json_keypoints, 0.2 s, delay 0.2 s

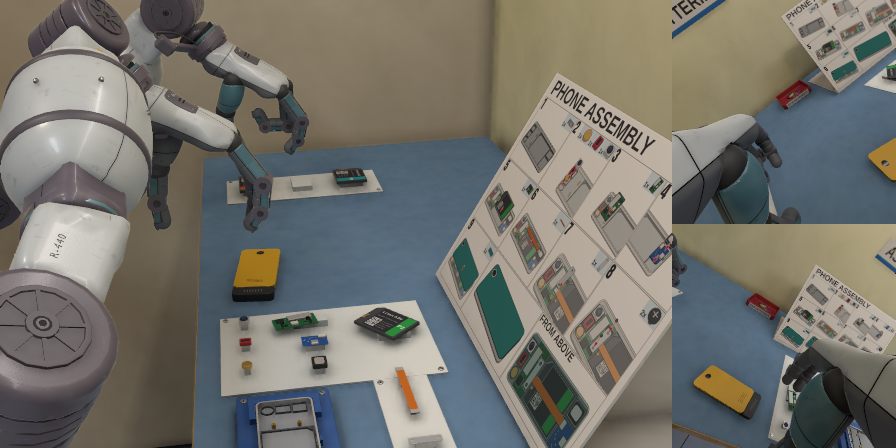R 557 83 134, 0 0 -100, 100 -9 0, 90, tips 21 3 153, 30 113 155, 6 113 154. L 632 371 117, 3 0 -100, -99 11 -3, 38, tips 22 -18 144, 23 -98 145, 9 -54 93. Base. Camera 634 -887 527, 8 91 -40, 99 -10 -4
{"right": {"points": [557.1, 82.9, 253.7, 502.7, 88.4, 133.5, 612.2, 78.1, 133.8], "thumb": [21.4, 2.7, 153.3], "index": [29.6, 113.4, 154.5], "middle": [6.1, 112.8, 154.5]}, "left": {"points": [629.2, 370.9, 236.9, 603.3, 374.0, 116.2, 661.1, 367.8, 117.7], "thumb": [22.3, -17.5, 143.7], "index": [22.6, -98.2, 145.0], "middle": [8.6, -54.0, 92.6]}, "base": [0.0, 0.0, 0.000]}

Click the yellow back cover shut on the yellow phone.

{"done": true}
